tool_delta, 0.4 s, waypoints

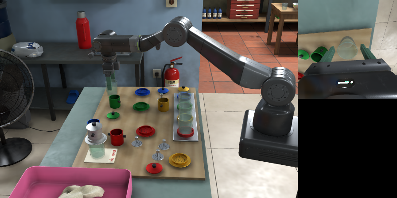R -199 675 1438, 0 100 0, 7 0 100, 84. Base. Camera 748, -1 47 88, 100 2 0

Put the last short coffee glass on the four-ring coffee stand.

R500500500500500501461 B500500500
